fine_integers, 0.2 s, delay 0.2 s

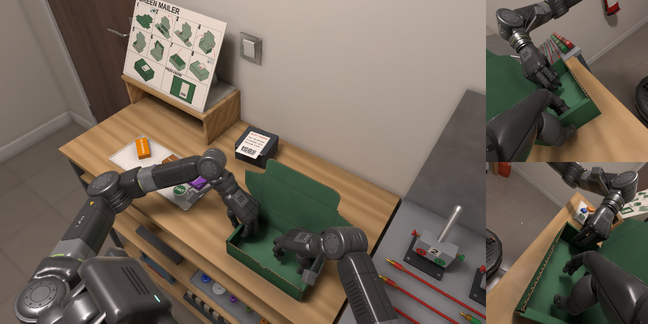R 544 -81 863, 0 -1 -100, 3 100 -1, 48, tips 18 17 124, 24 78 125, 7 81 126, -10 40 66, -21 39 60. L 538 78 858, -3 -7 -100, -4 100 -6, 7, tips 16 -32 124, 23 -55 125, 6 -55 123, -10 -44 54, -22 -42 50. Base. Camera 142 -248 1686, 53 44 -73, 64 -77 0
54421,-8146,86300,-472,-31399,101,4793,1836,1673,12440,2383,7787,12547,704,8145,12619,-1000,4049,6619,-2126,3879,5969,53850,7774,85779,677,-31076,1015,741,1580,-3232,12394,2335,-5451,12525,608,-5495,12348,-966,-4358,5430,-2239,-4214,5042,0,0,0

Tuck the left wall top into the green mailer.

54618,-8765,92423,-2022,-30709,-879,5099,1620,1435,12421,2388,7934,12548,690,8032,12506,-982,4053,6615,-2059,3892,5923,53894,8035,88398,737,-30913,1034,2347,1565,-2343,12392,2339,-6820,12518,607,-6671,12439,-960,-4249,5689,-2240,-4117,5151,22,16,6
